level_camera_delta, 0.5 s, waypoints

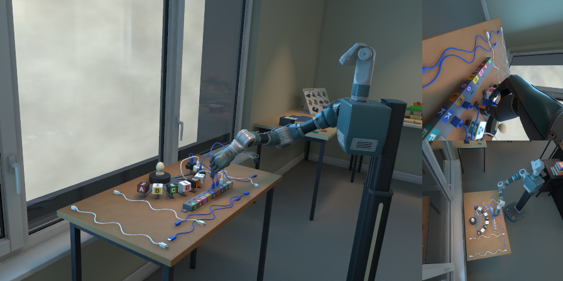R 52 601 1618, -49 79 38, -51 9 -85, 3, tips 15 34 125, 16 60 126, 7 45 63, -10 43 55, -22 42 51. Base. Camera 714, 2 26 96, 100 -7 0

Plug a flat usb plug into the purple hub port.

R494540489508494515497t502517494i502482493m500500500r500500500l500500500 B500500500
